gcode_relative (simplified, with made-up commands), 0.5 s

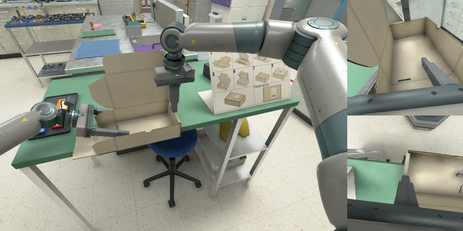R 620 -186 86, 0 0 -100, 5 100 0, 0. L 660 8 21, -2 -91 -41, -100 4 -5, 91. Base. Camera 131 -25 489, 72 -23 -65, -31 -95 0

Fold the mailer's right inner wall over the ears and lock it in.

T1 G91 G1 X-12.7 Y31.5 Z17.5 A9.4 B3.5 C-23.1 S25.6
T2 G91 G1 X0.8 Y-0.3 Z7.9 A0.0 B0.0 C0.0 S90.2
